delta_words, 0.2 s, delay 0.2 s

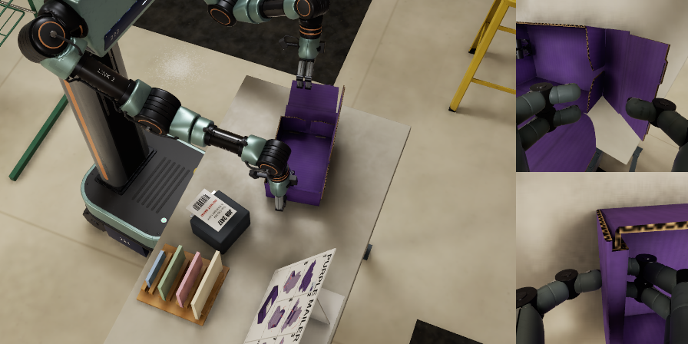R 21 1748 960, 12 99 6, 21 -9 97, 4, tips 0 -8 126, 12 14 130, -12 14 130. L 87 1615 1247, -5 91 -42, 21 42 88, 39, tips 0 30 128, 12 -26 131, -12 -27 131. Base. Camera 1767, -3 86 51, 100 3 0

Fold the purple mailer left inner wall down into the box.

R left 1 down 3 tipaway 0 close 4t500514487i500489495m500489496 L right 8 down 3 away 38 tipnear 1 close 2t500499501i500500500m500500500
